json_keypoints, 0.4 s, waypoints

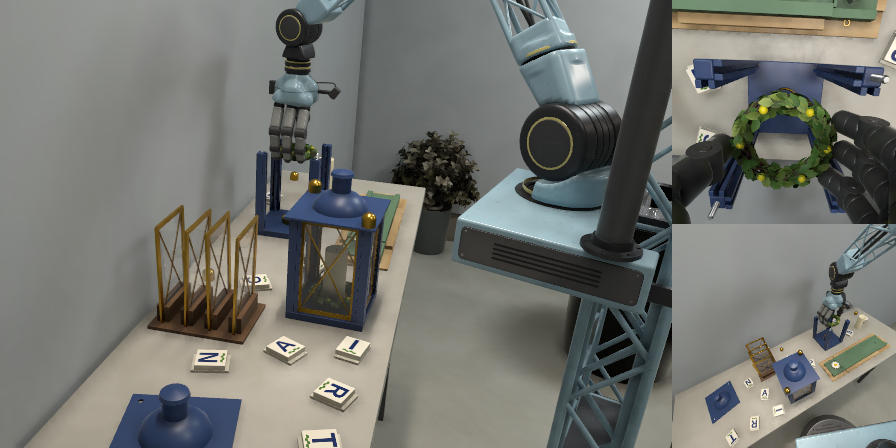R 698 -91 211, 0 0 -100, -32 95 0, 92, tips 0 -59 176, 30 52 178, 0 57 178, -30 46 178. Camera -131 1209 651, 44 -81 -38, -87 -50 7
{"arm": {"points": [698.0, -90.9, 331.1, 715.7, -144.6, 211.3, 680.1, -38.2, 210.8], "thumb": [0.0, -58.7, 175.7], "index": [30.3, 51.8, 178.1], "middle": [0.0, 56.8, 178.2], "ring": [-30.3, 45.9, 178.3]}}

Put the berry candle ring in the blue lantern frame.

{"arm": {"points": [698.3, -89.9, 221.5, 713.9, -136.7, 101.8, 682.9, -44.4, 101.3], "thumb": [0.0, -45.9, 175.1], "index": [30.3, 44.6, 178.1], "middle": [0.0, 45.3, 178.1], "ring": [-30.3, 44.8, 178.4]}}
